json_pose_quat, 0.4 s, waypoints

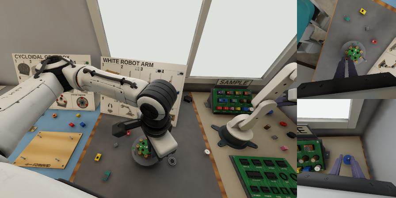R 733 -472 79, 59 3 -81, 5 -100 0, 33. L 304 59 90, 2 1 -100, 70 71 2, 11. Base. Head 18 44. Camera 148 25 495, 69 22 -69, 31 -95 0
{"right": {"position": [0.733, -0.472, 0.079], "rotation": [0.007, -0.951, -0.022, -0.309], "gripper": 0.033}, "left": {"position": [0.304, 0.059, 0.090], "rotation": [0.007, 0.381, 0.925, 0.008], "gripper": 0.011}, "base": [0.000, 0.000, 0.000], "head": [0.313, 0.760]}

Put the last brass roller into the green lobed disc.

{"left": {"position": [0.304, 0.059, 0.083], "gripper": 0.000}, "head": [0.311, 0.760]}
